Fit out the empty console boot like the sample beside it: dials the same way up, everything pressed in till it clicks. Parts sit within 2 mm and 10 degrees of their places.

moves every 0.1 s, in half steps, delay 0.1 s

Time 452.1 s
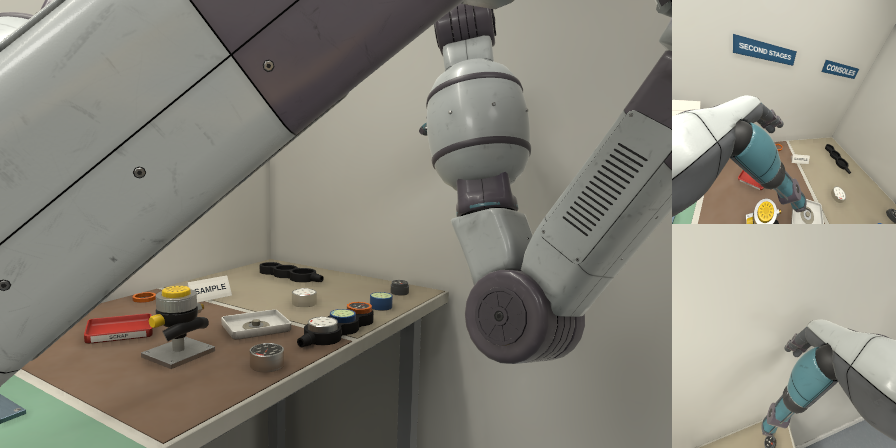C509 R560497512474574561592500539119t521486652i530630654m506630655e562557414 L438507446536568564580513441119t521513652i530370654m506370654e444530294

hold
R498510499499498497500e520508502 L503504503499502504500t500497501i500503501m500504500
R497524497497496495500e550520508 L509512511499508510500t500493501i500507501m500507500
R496548492497494491500e596536511 L522524524496518520500t500490501i500510501m500510500
R494572487496490486500e628546507 L536538539494528532500t500490500i500510500m500510500
R494592481494486481500e623544473 L548552552492538544500t500490500i500509500m500511500
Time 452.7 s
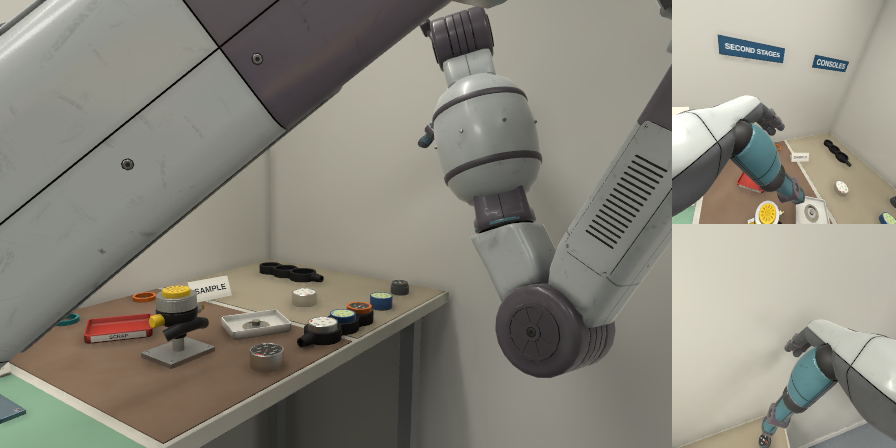C509 R560504511476577560591496542119t521486652i530630654m506630655e573561416 L441511450534574559572520433104t522504653i530380655m506379654e443529296

R494602475492482479500e600538440 L556566561492546550500t500490500i500510500m500511500
R492602468494480479500e588530424 L558568561493552554500t500489500i500510500m500511500
R493606464494480479500e605526436 L558574559491554554500t500489500i500510500m500510500
R495604463494480481500e610516442 L560570560491554552500t500489500i500510500m500510500
R501604460494480481500e603508437 L562570561489556551500t500499500i500500499m500501500
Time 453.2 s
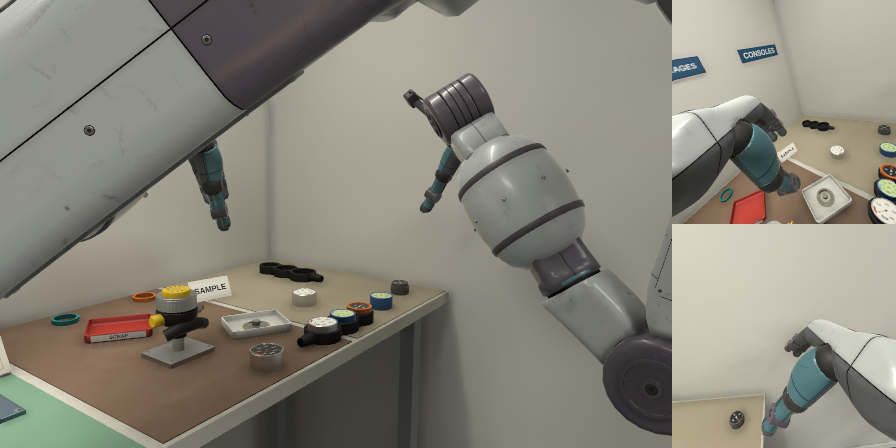C509 R558531502483584552580481556119t521486652i530630654m506630655e603571403 L455529464516591539522535409071t522488653i530396655m506396654e437525309

R502604456493478483500e596504433 L561572558489558551500t500494500i500503500m500502500
R503604453493478483500e595500435 L558574555488558549500t500499500m500503500
R502598450495476484500 L555570552487558546500t500496500i500505500
R503594446495476484500e615482471 L551564549486558544500t500497500m500502500
R508596444493474483500e625474491 L548560541486552535500t500490499i500506499m500503499
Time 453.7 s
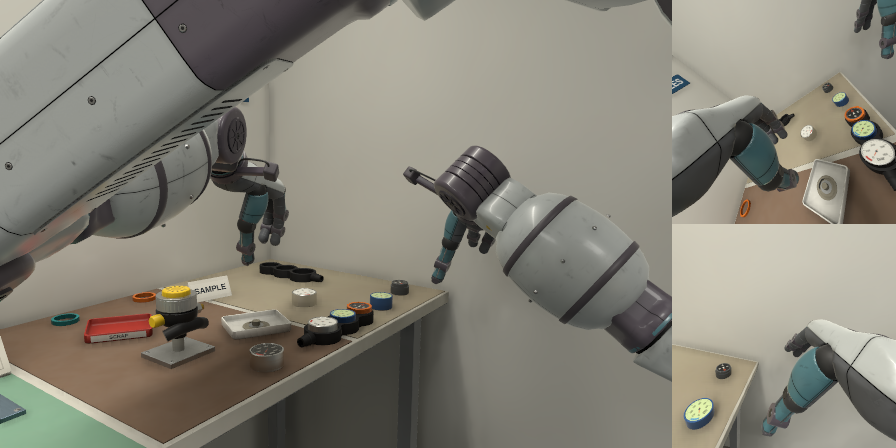C509 R559558489488588545563471572119t521486652i530630654m506630655e629572387 L469548479490596526459520411061t522483653i530402655m506401655e433520332

R511594442494472485500e603472469 L539548534489542528500t500499500i500501500m500501500
R513592437494472487500e589472447 L528534524491530520500t500503500i500499500
R512590432494472487500 L515522511494520513500
R516586432494470485500 L505508504496510507500
R521586431494468485500 Lt500501500
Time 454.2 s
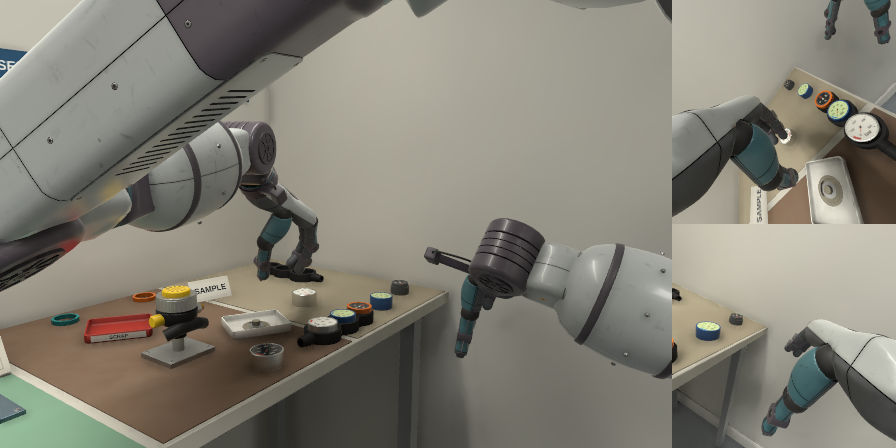C509 R562583473491592539539468586119t521486652i530630654m506630655e656564378 L476559486477595522431501427058t522481653i530403654m506402654e434516350

R526584433494466487500
R530582434493466489500
R533574439493468489500
R534564448495470490500 L500500500
R531546464496476492500
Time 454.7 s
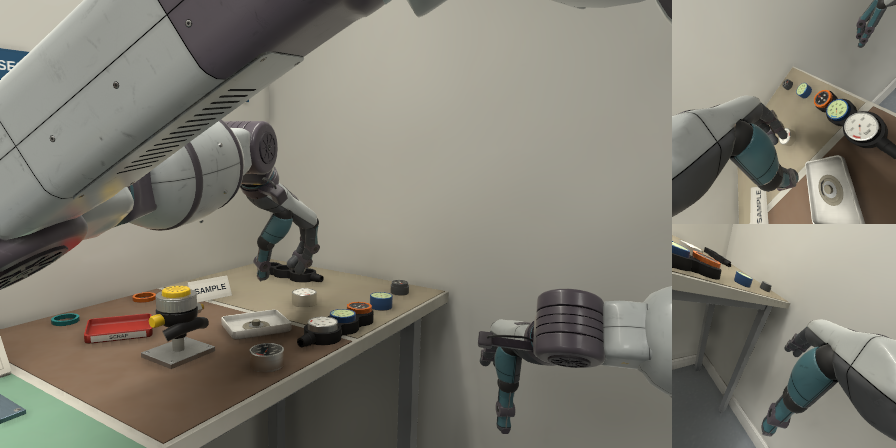C509 R570605455492595531508469595119t521486652i530630654m506630655e681552376 L476559486477595522431500427059t521482653i530403654m506402654e434515351

R523532476497484495500
R513518487497492497500
hold
hold
R500498500500500500500
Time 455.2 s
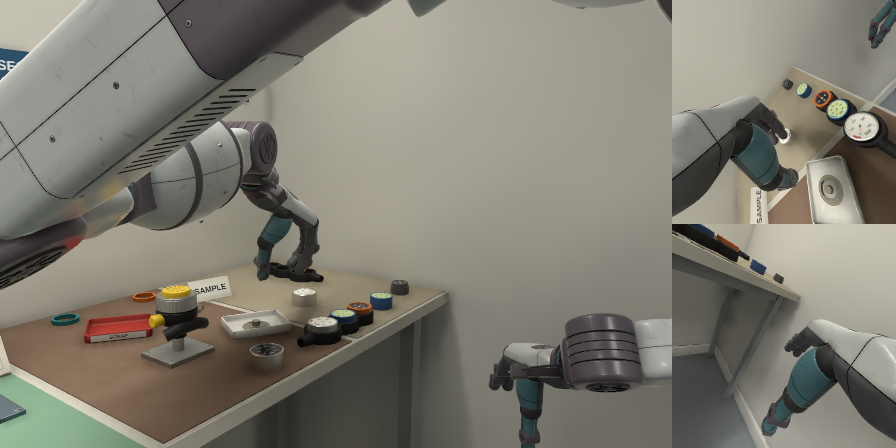C509 R575611450492595529497471596119t521486652i530630654m506630655e690545379 L476559486477595522431500427059t521482653i530403654m506402654e434515351

hold
B500499500
B503495500
B507488500
L501502503500502500500 B511480500
B514473500
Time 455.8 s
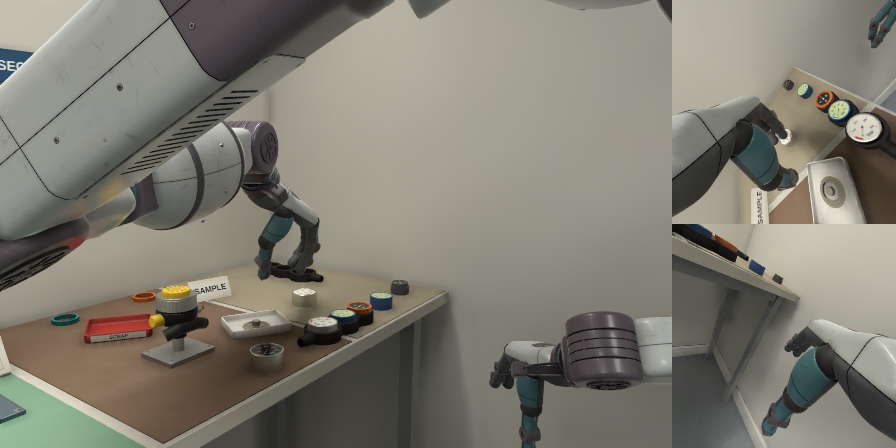C509 R575610452492595529496470595119t521486652i530630654m506630655e691545382 L476558487477595522431500427059t521482653i530403654m506402654e435515353

B516469500
R501502503 B516468500
B515471500
B513476500
B510482500
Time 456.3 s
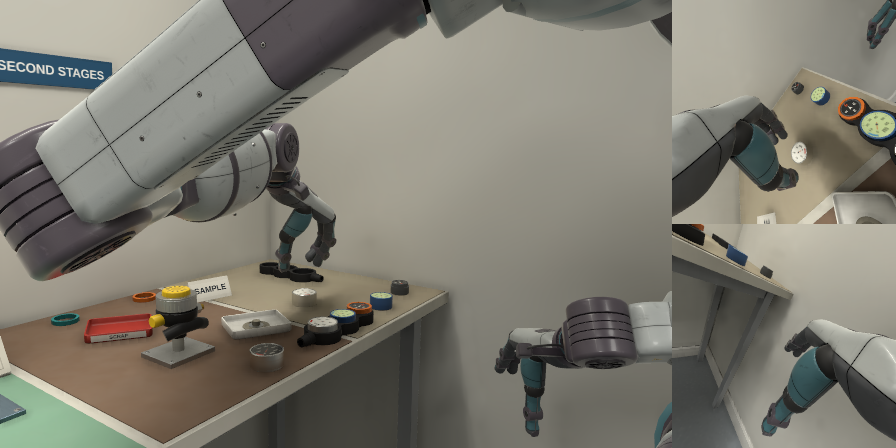C509 R583611469492595529497471596119t521486652i530630654m506630655e698545397 L484559504477595522431500428059t521482653i530403654m506402654e442515369

B505490500
L499498497
hold
hold
hold
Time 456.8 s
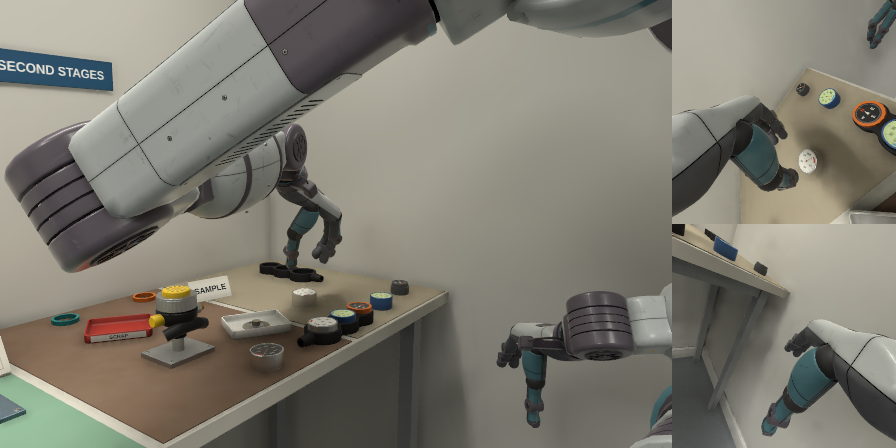C509 R585610474492595529497471596119t521486652i530630654m506630655e700545403 L486559509477595522431500428059t521482653i530403654m506402654e444515374

hold
hold
hold
hold
hold
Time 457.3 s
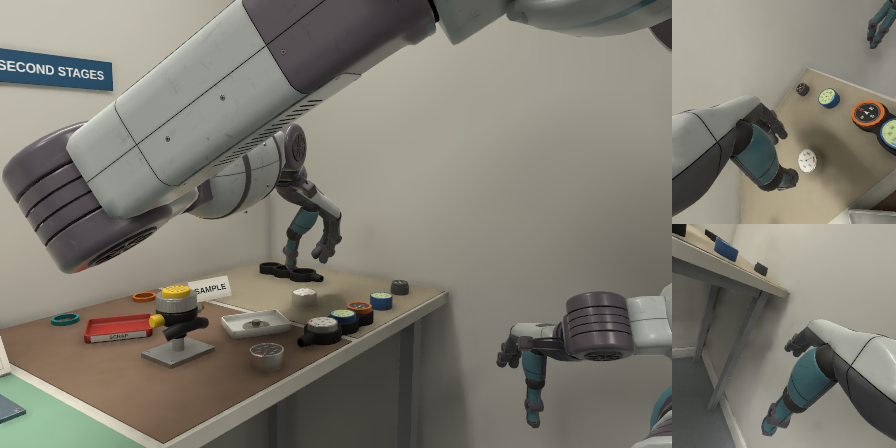C509 R585610474492595529497471596119t521486652i530630654m506630655e700545403 L486559509477595522431500428059t521482653i530403654m506402654e444515374

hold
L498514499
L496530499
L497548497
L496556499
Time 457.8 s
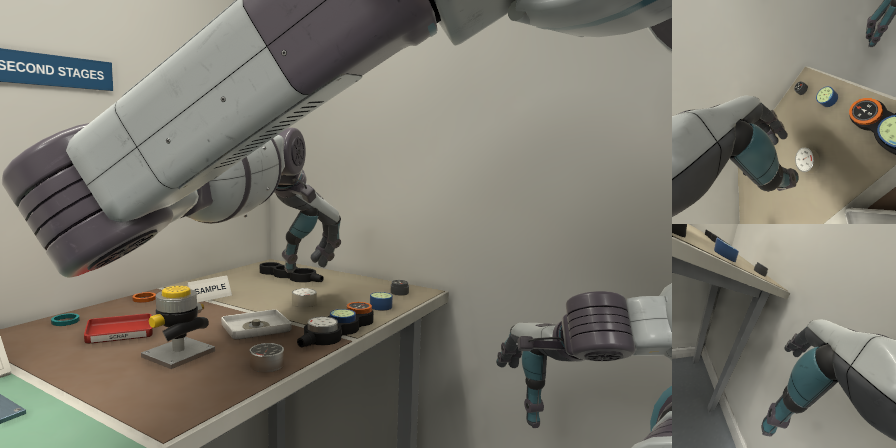C509 R585610474492595529497471596119t521486652i530630654m506630655e700545403 L486562509477595522431500428059t521482653i530403654m506402654e445516373

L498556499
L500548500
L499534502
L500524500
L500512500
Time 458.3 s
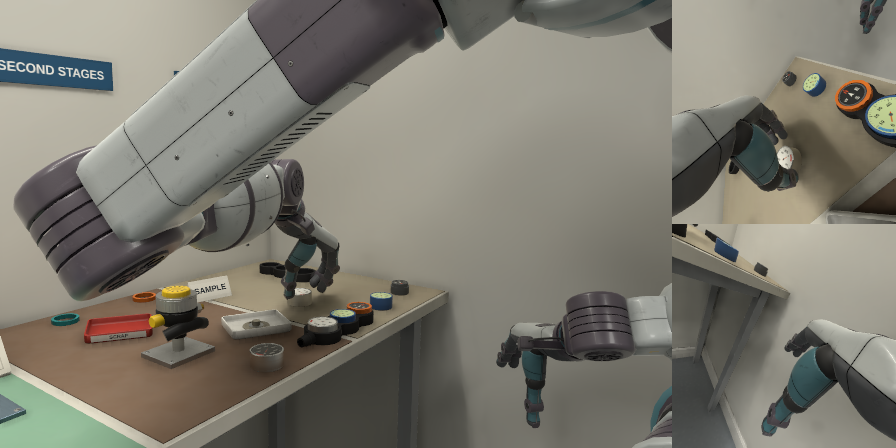C509 R585610474492595529497471596119t521486652i530630654m506630655e700545403 L485575509477595522431500428059t521482653i530403654m506402654e448521372

hold
hold
L500488500
L498474499
L487458500500498500500
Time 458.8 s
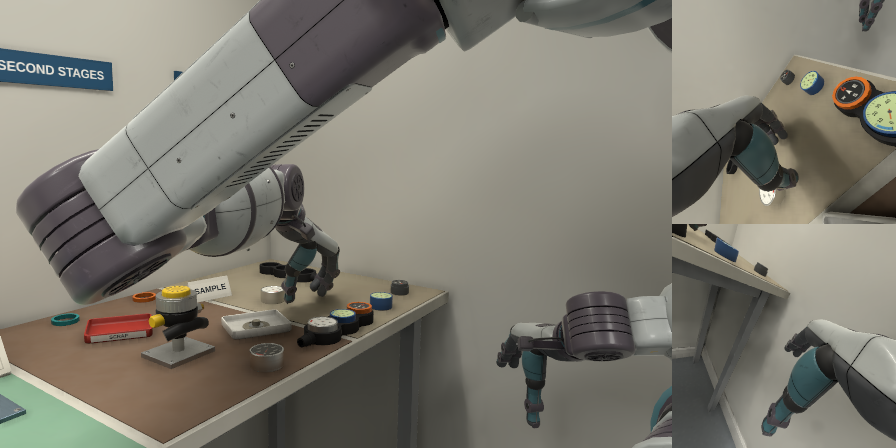C509 R585610474492595529497471596119t521486652i530630654m506630655e700545403 L485576509477595522431500428059t521482653i530403654m506402654e448522372

L476452503
L465462505
L458480507
L465494505
L476496503
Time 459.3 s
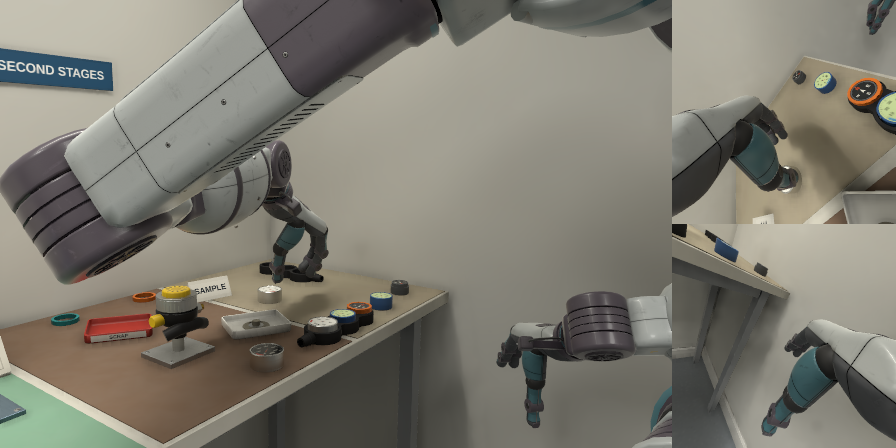C509 R585610474492595529497471596119t521486652i530630654m506630655e700545403 L478566510477595522431500427059t521482653i530403654m506402654e445517372

L489498501
hold
hold
L499500502
hold
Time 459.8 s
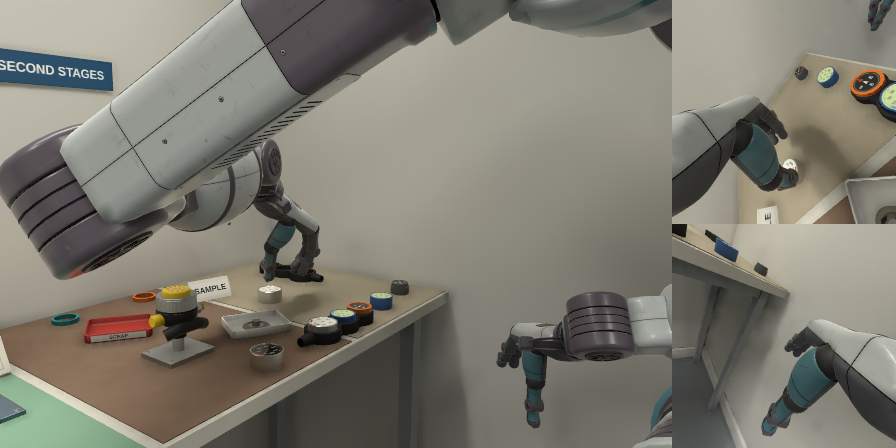C509 R585610474492595529497471596119t521486652i530630654m506630655e700545403 L475566510477595522431500427059t521482653i530403654m506402654e444516372

L500500500
hold
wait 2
L487500506
L473502512
L463512515
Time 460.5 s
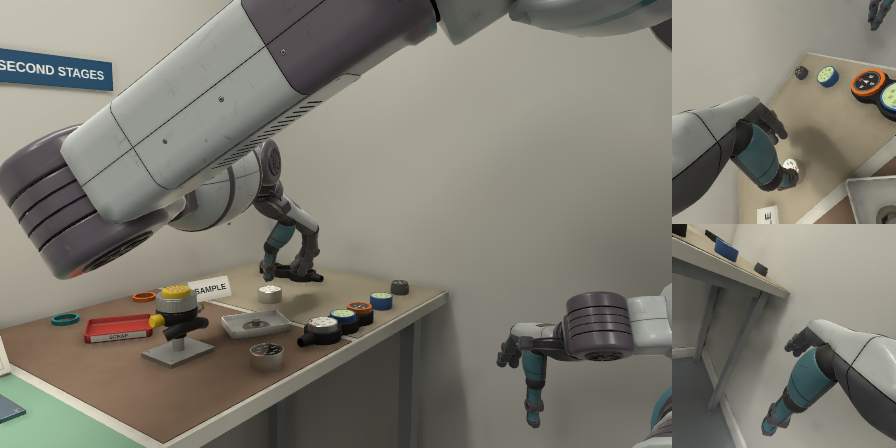C509 R585610474492595529497471596119t521486652i530630654m506630655e700545403 L474566510477595522431500427059t521482653i530403654m506402654e444516372

L463528515499500502500
L476538509
L492542504
L500534500
L500524500
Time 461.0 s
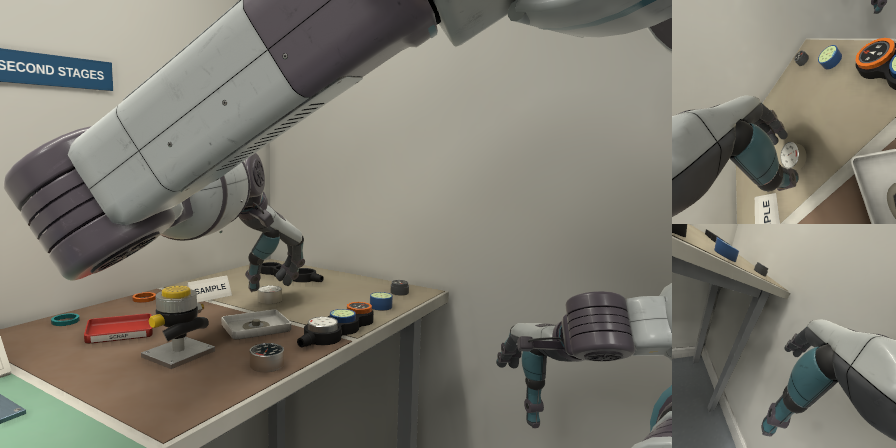C509 R585610474492595529497471596119t521486652i530630654m506630655e700545403 L468573513477595521431499428059t521482653i530403654m506402654e445517374

hold
L500506500
hold
hold
Lt500498500i500501500m500502500
Lt500495500i500505500m500505500
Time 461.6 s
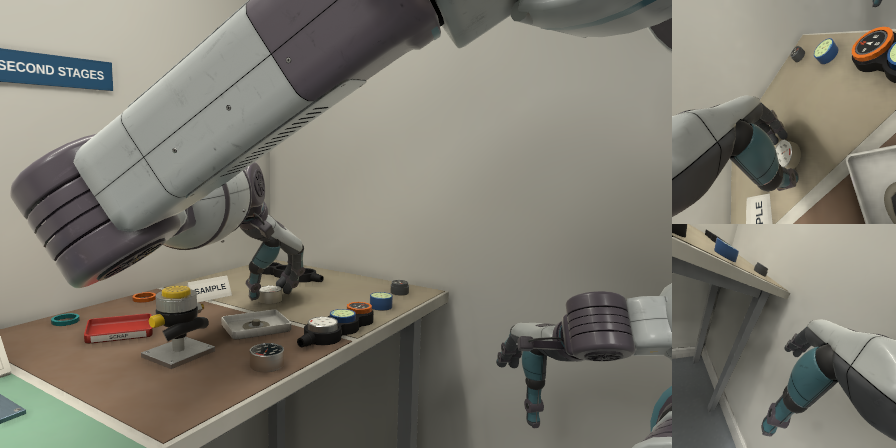C509 R585610474492595529497471596119t521486652i530630654m506630655e700545403 L467576513476595522431499428059t521482653i530403654m506402654e446518374

Lt500491500i500508500m500508500
Lt500490500i500510500m500505500
Lt500496500i500504500m500505500
Lt500500499i500501500m500501500
Lt500494499i500503499m500502499
Lt501488498i500506499m500503499
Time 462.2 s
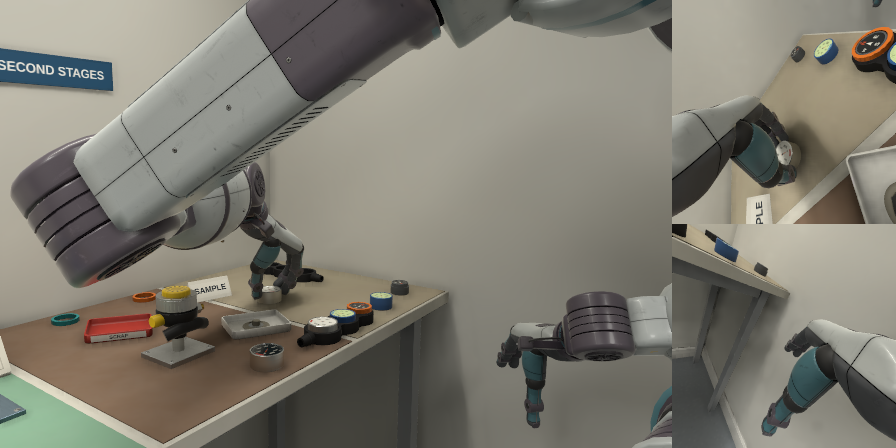C509 R585610474492595529497471596119t521486652i530630654m506630655e700545403 L467576513476595522431499428045t521476653i530410655m506410655e446518374

Lt501486498i500507499m500504499
Lt501486498i500509499m500506499
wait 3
L502488501
L503474505500502500500
L507452523500508500500e491474527
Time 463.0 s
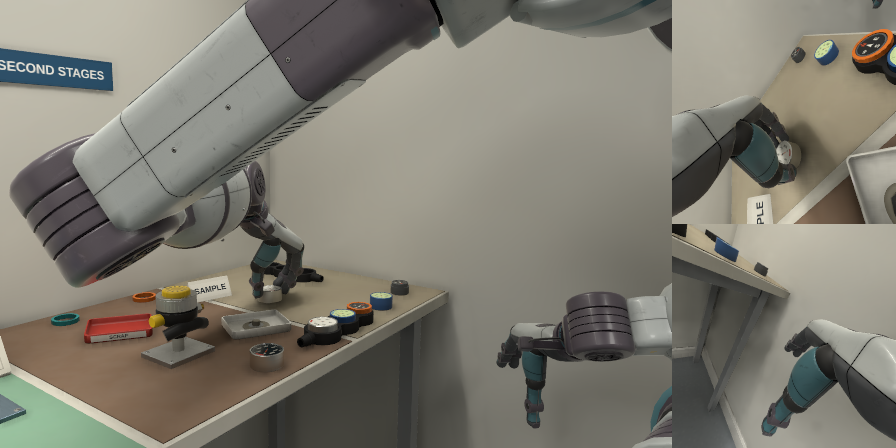C509 R585610474492595529497471596119t521486652i530630654m506630655e700545403 L468575513476595522431499428042t522473653i530411655m506411655e446518374

L511440544500516500500
L518440567500522500500t501485497i499511498m500505499
L524452582500528500500
L527462591500532500500
L526468595500532500500
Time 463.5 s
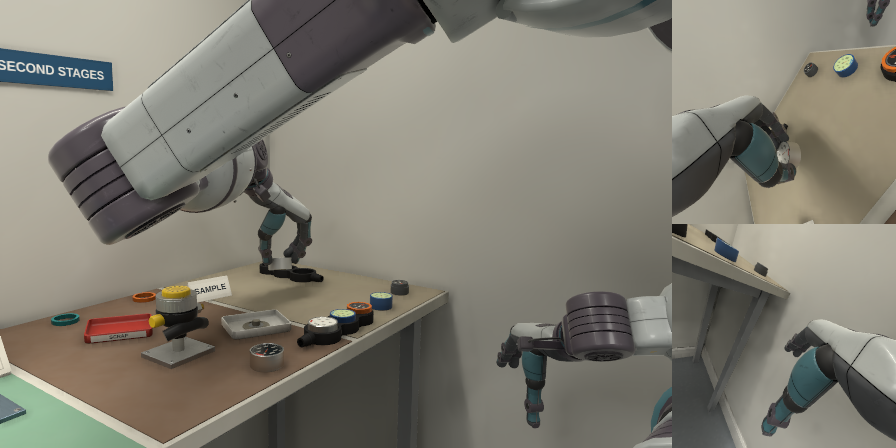C509 R585610474492595529497471596119t521486652i530630654m506630655e700545403 L472561529481595526418500442039t521472653i530411655m506414654e447511389

L527480595500532500500
L526492595500532500500
L523506583501528503500
L518514567501522503500
L510520539501514503500
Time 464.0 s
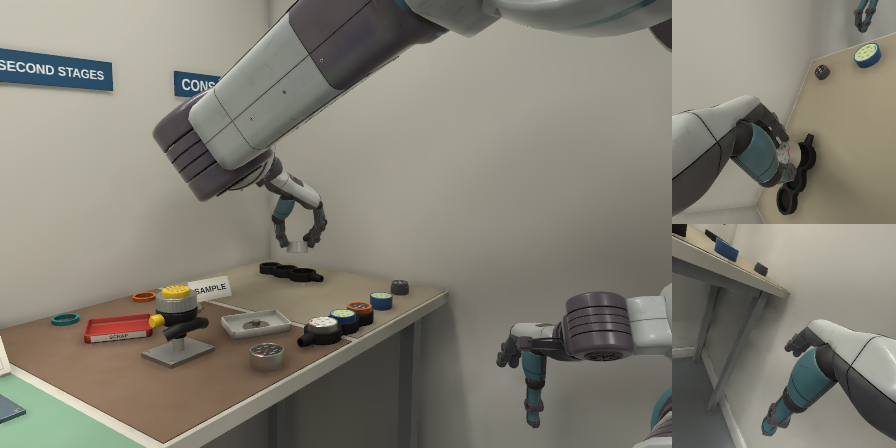C509 R585610474492595529497471596119t521486652i530630654m506630655e700545402 L479559553490595530405500468039t521472653i530411655m506414654e463503419

L505518516
L499512502
L498504499500500500500
hold
hold
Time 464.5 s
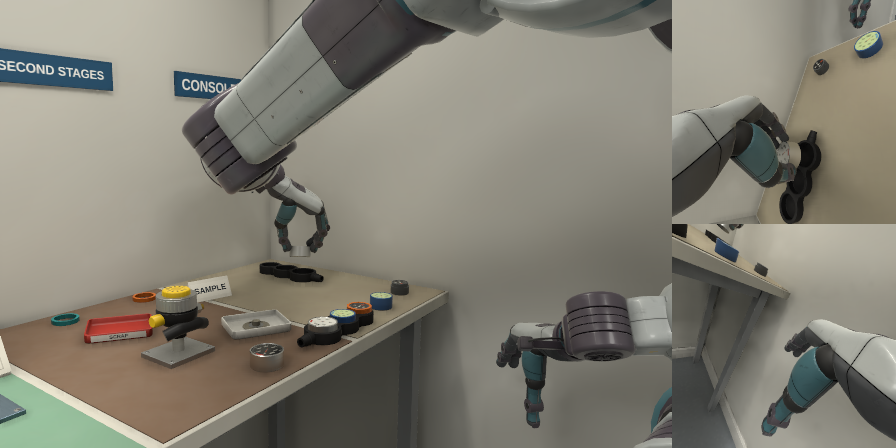C509 R585610474492595529497471596119t521486652i530630654m506630655e700545403 L479562557491595531404500472039t521472653i530411655m506414654e470502427

Li499513497
hold
hold
L501500496504500499500
L501504496508502501500
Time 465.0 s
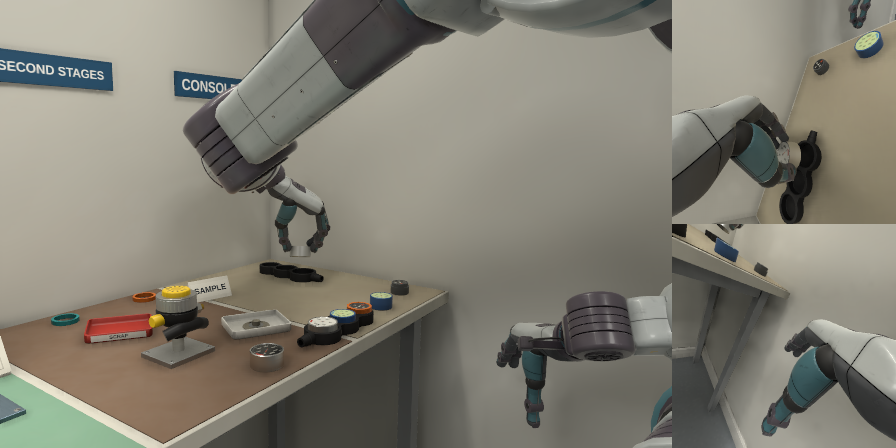C509 R585610474492595529497471596119t521486652i530630654m506630655e700545403 L480562557491595531404500472039t521472653i530411655m505414654e470502427

L503508492515502499500
L503508491522504497500
L502512486524504497500e478538451
L504508489522504499500
L503504492515502499500
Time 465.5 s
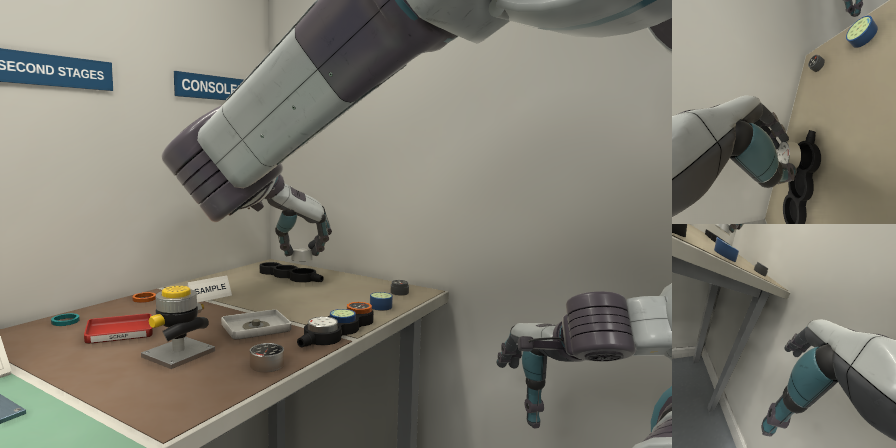C509 R585610474492595529497471596119t521486652i530630654m506630655e700545403 L481564555493588546403505475039t521472653i530411655m505414654e466509418

L503506497509502497500
hold
L500498500502500501500
L500500500
hold
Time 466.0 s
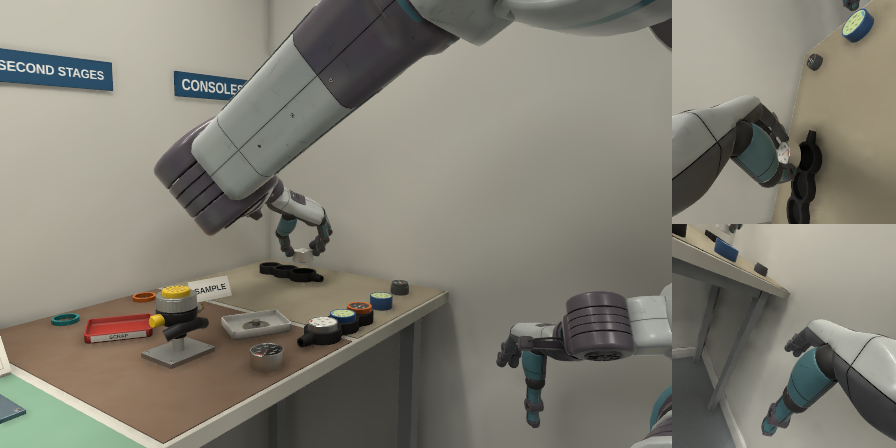C509 R585610474492595529497471596119t521486652i530630654m506630655e700545403 L481565555494585552403507476039t521472653i530411655m505414654e465513414

hold
hold
hold
L499506497502500501500
L497512495
L498520493502500501500
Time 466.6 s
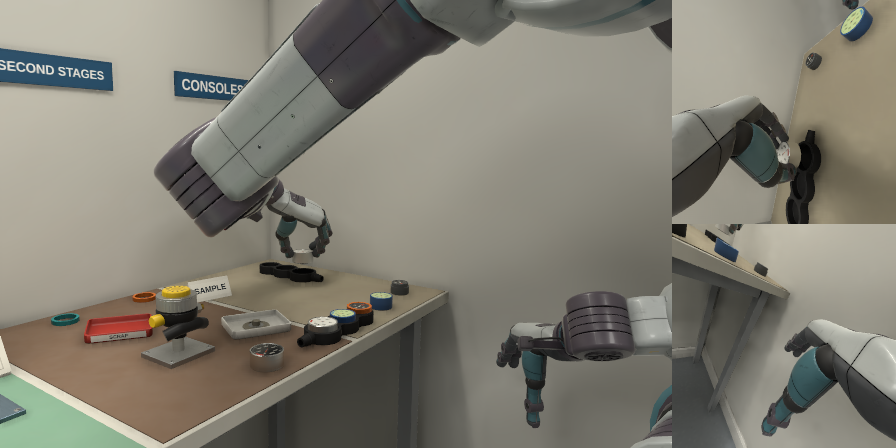C509 R585610474492595529497471596119t521486652i530630654m506630655e700545403 L481566555494585552403507476039t521472653i530411655m505414654e465513413

L499522496
L501520498502500501500
L500512500
L501508503
L501510504
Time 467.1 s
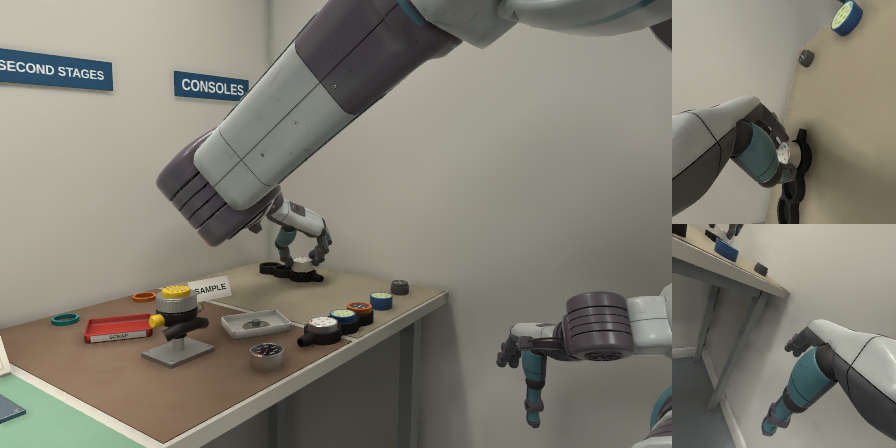C509 R585610474492595529497471596119t521486652i530630654m506630655e700545403 L481570554493584553403507476039t521472653i530411655m505414654e466516412

L502510507
L500508506
L503506503
L503502499
L501500496
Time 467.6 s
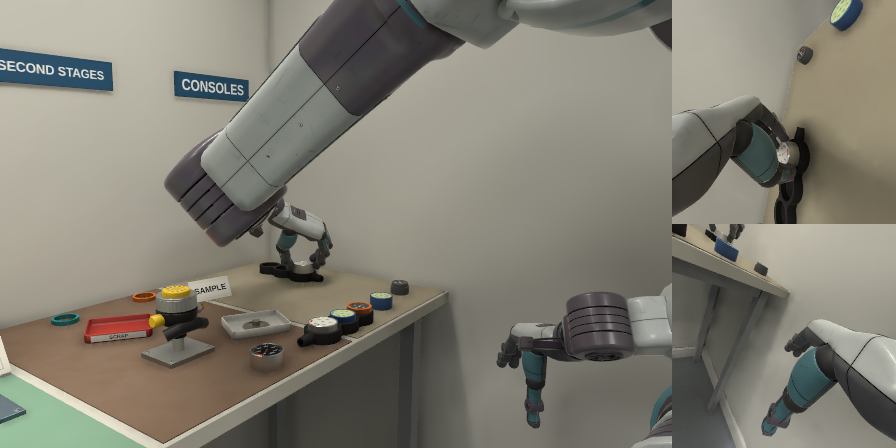C509 R585611474492595529497471596119t521486652i530630654m506630655e700545403 L481573555493584553403507477039t521472653i529411655m505414654e468516414

L497500495
hold
hold
L500500500
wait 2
Lt501493499i500506499m500501500
L500498500t500499500i500501500m500500501
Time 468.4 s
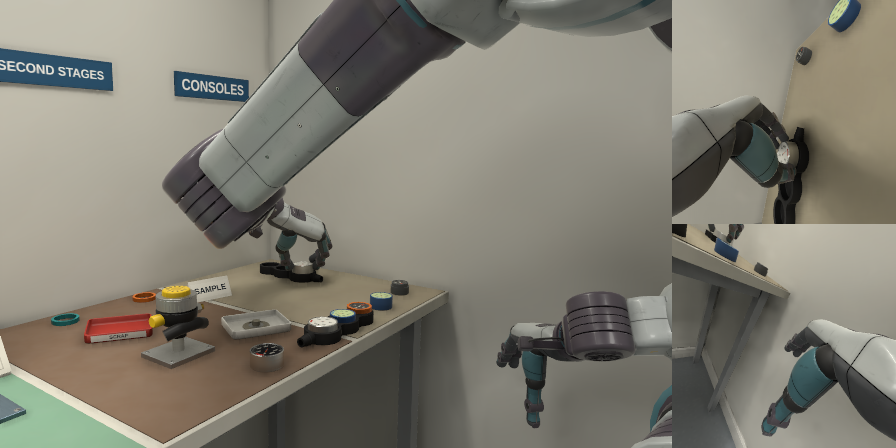C509 R585610474492595529497471596119t521486652i530630654m506630655e700545403 L481573555493584553403507477039t521472653i529411655m505414654e468517413

Lt500501500i500499500m500499500
hold
Lt500501500i500499500m500498500
Lt500501500i500499500m500498500
Lt500505500i500495500m500494500
L500498500t500506500i500495500m500492500
L500488500
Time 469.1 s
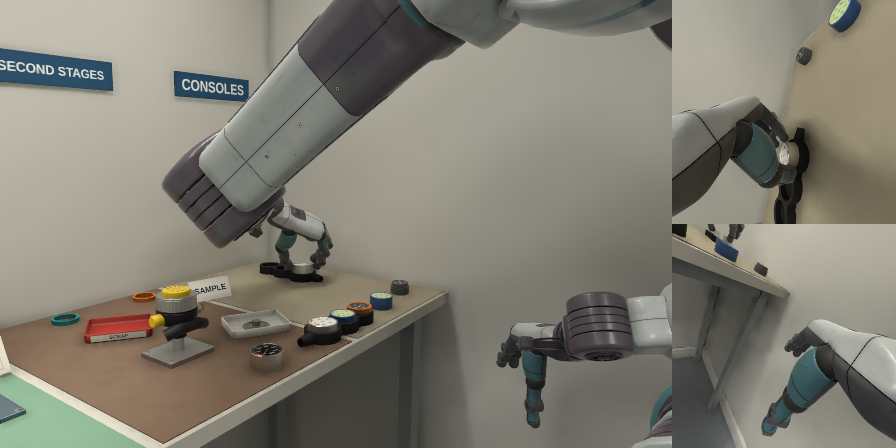C509 R585610474492595529497471596119t521486652i530630654m506630655e700545403 L481572555493584553403507477046t521475653i530408655m505410655e468517413

L502478501
L506466494500498500500t501501500
L514460484498496499500
L531460464494494500500e463494465
L546470444492492499500e458500450
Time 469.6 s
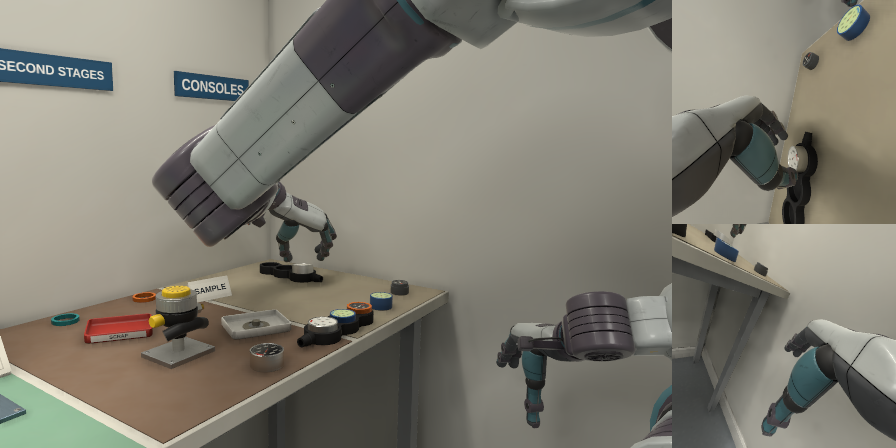C509 R585610474492595529497471596119t521486652i530630654m506630655e700545403 L483566553492585553403507475055t521480653i530404655m505404655e465516410

L560482427490488499500
L566488421489488496500
L568492421489488496500
L568500421488488498500
L568500421488488498500
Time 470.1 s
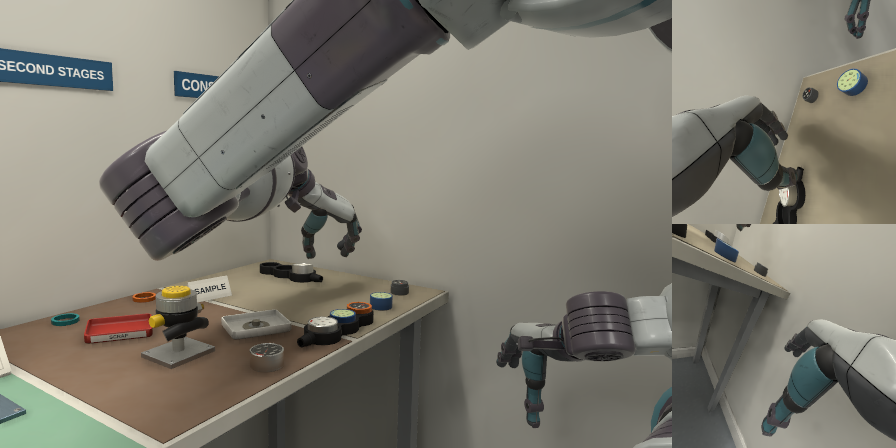C509 R585610474492595529497471596119t521486652i530630654m506630655e700545403 L498561535488589544407505464055t522480653i530404655m505404655e455518396

L568502421487488496500
L566504423489488496500
L565506425488488498500e495514469
L558506433488490498500e497512476
L547504446491492497500e502512482
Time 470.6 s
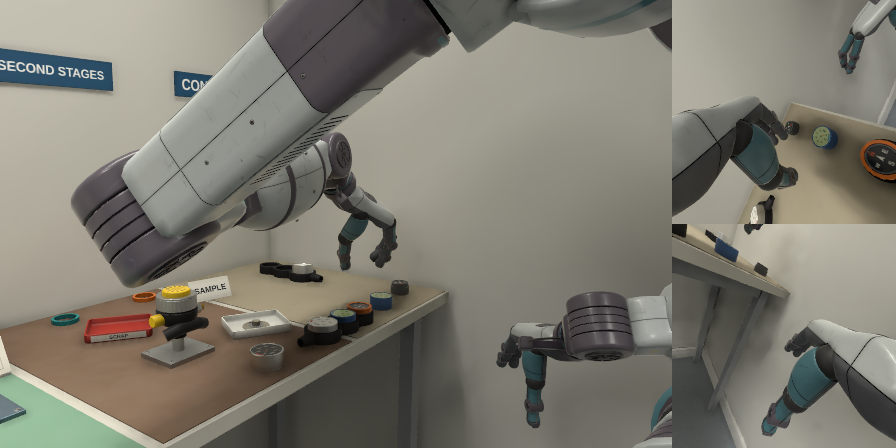C509 R585610474492595529497471596119t521486652i530630654m506630655e700545403 L516562514484593533412502453055t522480653i530404655m505404655e453522385

L533506463494494498500
L520504477496496499500
L508500490
L501500496
hold
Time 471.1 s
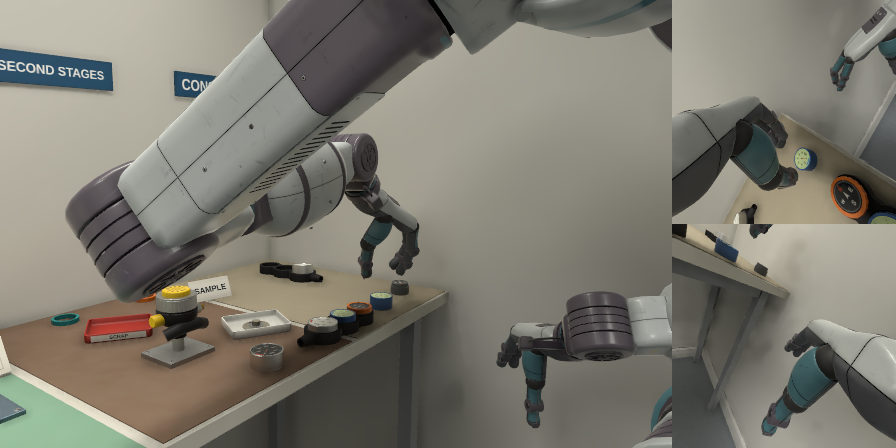C509 R585610474492595529497471596119t521486652i530630654m506630655e700545403 L524563504484595528415501448055t522480653i530404655m505404655e454524382

hold
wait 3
L500512500499500502500
L498524499
L498536499
L498542499
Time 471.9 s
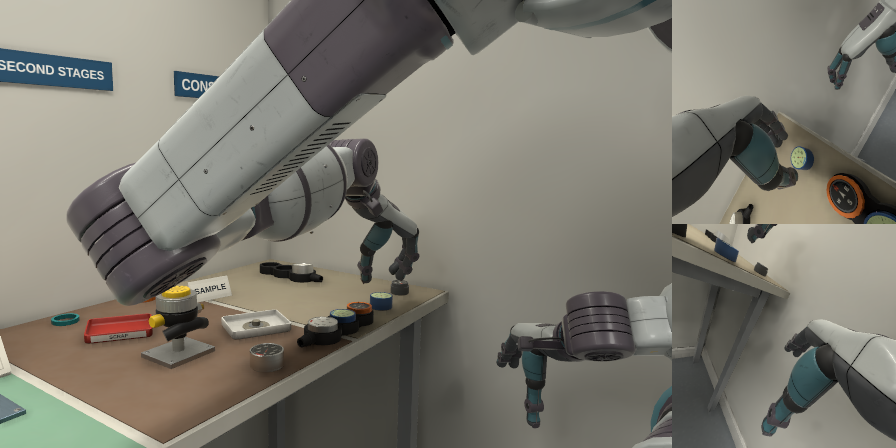C509 R585610474492595529497471596119t521486652i530630654m506630655e700545403 L524566504483595527415500448055t522480653i530404655m505404655e454525382

L500544500
L502538501
L500528500
L500518500
L500508500
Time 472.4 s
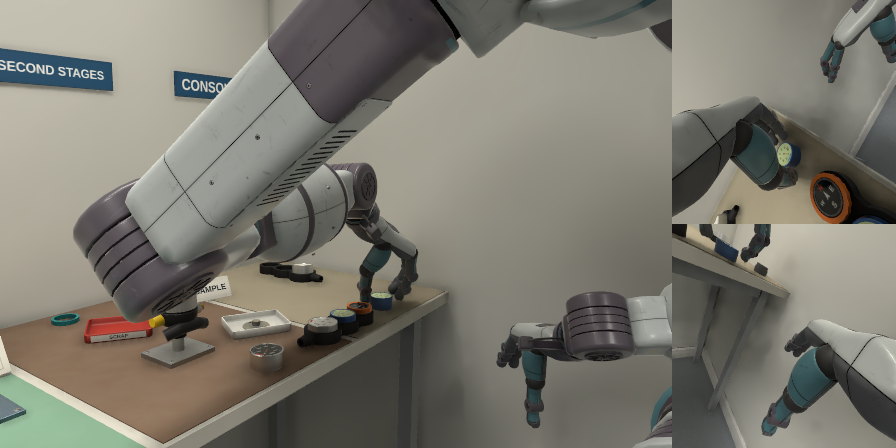C509 R585610474492595529497471596119t521486652i530630654m506630655e700545403 L523576504483595527414500448055t522480653i530404655m505404655e456529380

hold
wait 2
Lt500496500i500505500m500504500
Lt500493500i500508500m500507500
Lt500490500m500510500
Lt500491500i500506500m500506500
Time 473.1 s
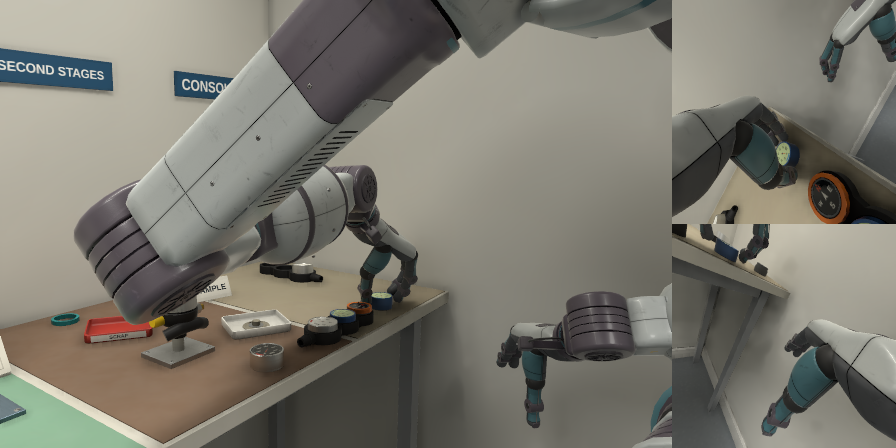C509 R585610474492595529497471596119t521486652i530630654m506630655e700545403 L523577504483595527414500448048t522477653i530409655m505408655e456529379

Lt500497500i500506500m500506500
Li500504499m500501499
Lt500493498i500506498m501502498
Lt501486497i500508498m501503499
Li500508498m500504499
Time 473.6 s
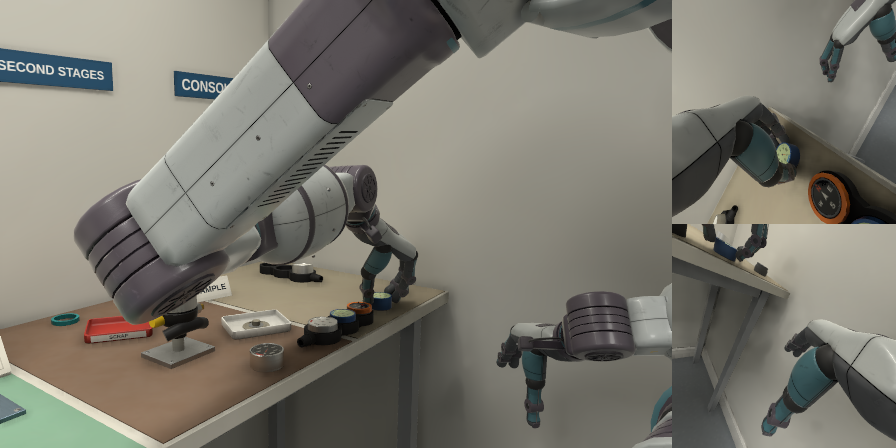C509 R585610474492595529497471596119t521486652i530630654m506630655e700545403 L523577504483595527414500448039t521473653i530414655m506413654e456529379

Lt501486497i500510498m500505499
Lm500506499
hold
hold
L499488502
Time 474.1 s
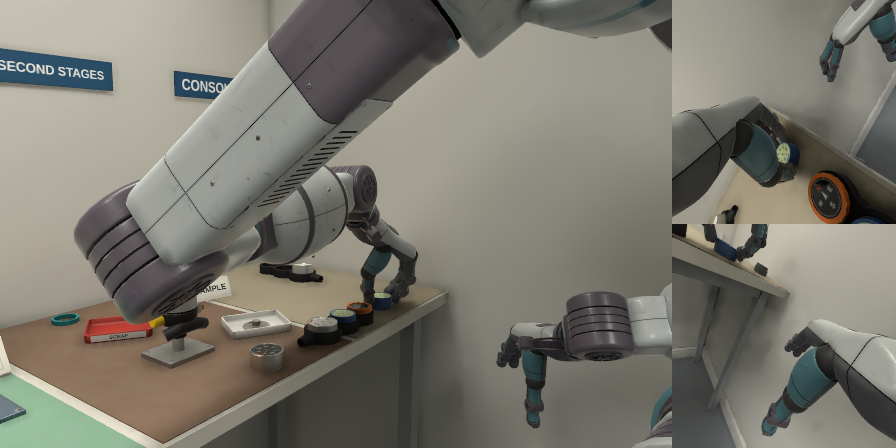C509 R585610474492595529497471596119t521486652i530630654m506630655e700545403 L523577504483595527414500448037t522471653i530414655m506414655e456529379

L496474505
L485454518500498500500
L472442533
L455442553500496500500
L444454568500494500500
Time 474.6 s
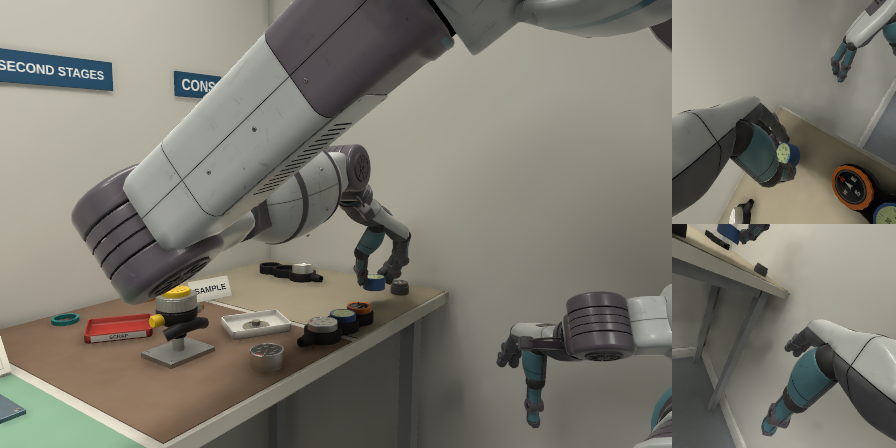C509 R585610474492595529497471596119t521486652i530630654m506630655e700545403 L519566509483595527415500447037t522472653i530414655m506414655e455525383

L437468576497494501500
L434476579499494502500
L434484579502494501500
L433492577502494501500
L432496579501494503500
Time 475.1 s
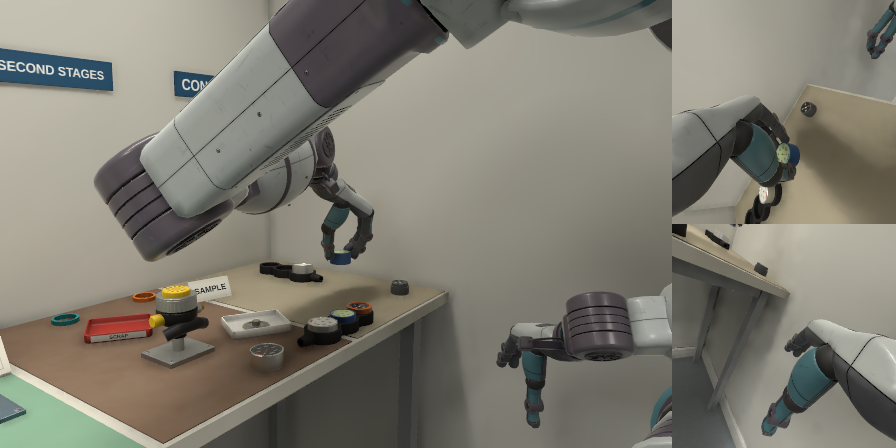C509 R585610474492595529497471596119t521486652i530630654m506630655e700545403 L502559529482595526418500443037t522472653i530414655m506414655e455517396

L431498580501494503500
L434504579501494503500
L434506579501494503500e525470559
L434512579501494503500e530468563
L434514577502494501500t502486497i499510498
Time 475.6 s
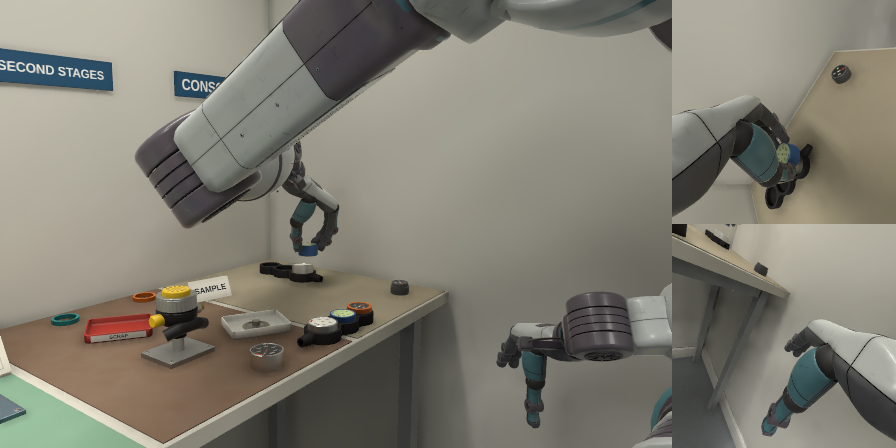C509 R585610474492595529497471596119t521486652i530630654m506630655e700545403 L483560550480595524421499439037t522472653i530414655m506414655e460510411

L444518566502494501500
L455520553
L469518536503496503500
L483516520
L494510506
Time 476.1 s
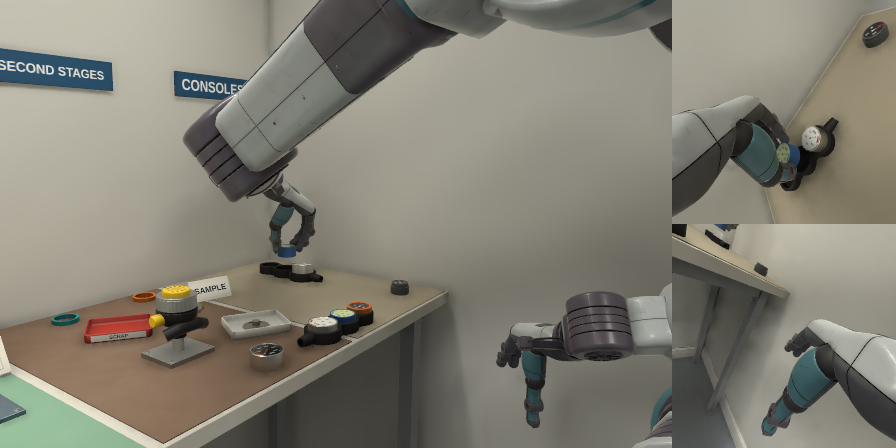C509 R585610474492595529497471596119t521486652i530630654m506630655e700545403 L471564564479595524423499436037t522471653i530414655m506414655e471504426

hold
hold
L500502500499500502500
L500502500
hold
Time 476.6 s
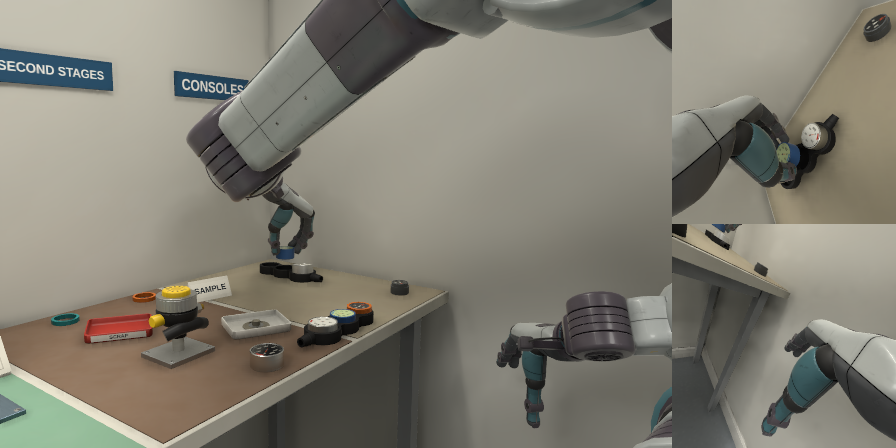C509 R585610474492595529497471596119t521486652i530630654m506630655e700545403 L471565565478594524424499436037t522471653i530414655m506414655e471504427

hold
L499506497500502500500
L499514497
L499522497500504500500
L500524500
L500520500
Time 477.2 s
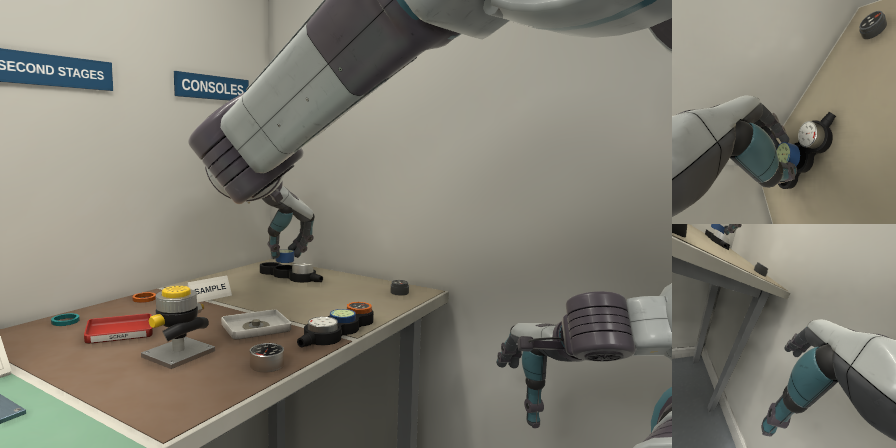C509 R585610474492595529497471596119t521486652i530630654m506630655e700545403 L471568564478594525422498437037t522471653i530414655m506414655e472505427

L500514500
L499508502502500501500
L499508502
L499510504
L498508506
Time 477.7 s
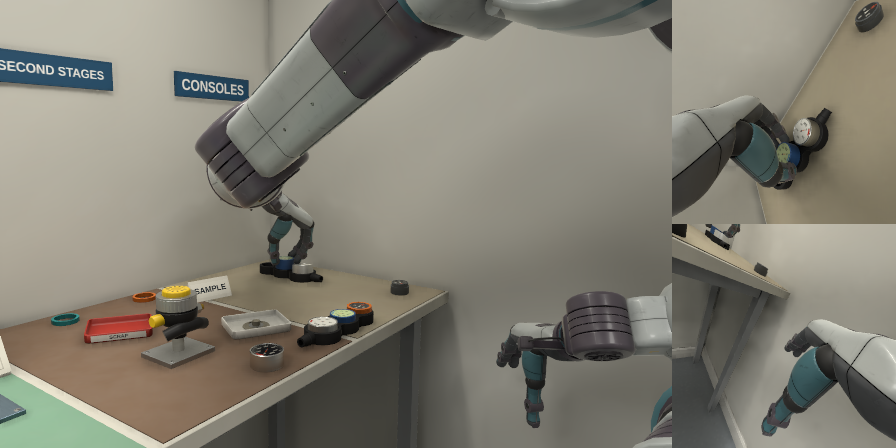C509 R585610474492595529497471596119t521486652i530630654m506630655e700545403 L470572565478594526422499437037t522471653i530414655m506414655e474506427

L499506504t499487498m500505498
L502506501
L500506500
L498504499
hold
